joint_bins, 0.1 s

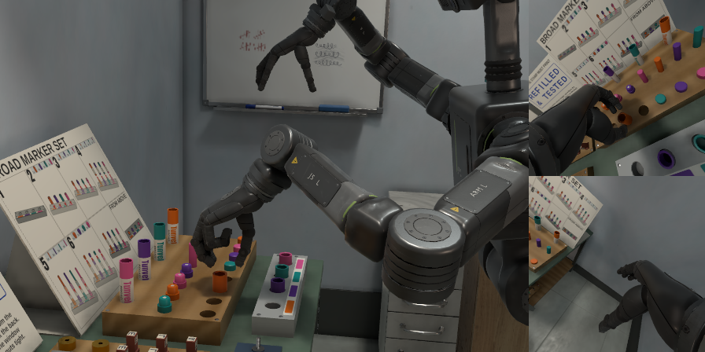R joints 124 61 -75 111 -93 97 -131, 460 -269 293, 0 0 -100, 100 0 0, 96, tips 15 -12 123, 21 106 124, 4 106 125, -13 107 122, -28 104 102. L joints 73 53 -58 114 52 -82 50, 533 225 57, 0 0 -100, -100 6 0, 33, tips 15 -23 124, 23 -70 126, 6 -70 126, -10 -39 63, -21 -39 59. Torso joints 199. Base. Camera 393 1323 481, 7 -97 -24, -100 -8 3

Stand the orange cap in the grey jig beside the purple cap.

128 128 128 128 128 128 128 255 128 128 128 128 128 128 128 128 128 128 128 128 128 128 128 128 129 123 126 127 133 129 87 128 128 128 128 128 128 128 128 128 128 128 128 128 128 128 128 128 128 128
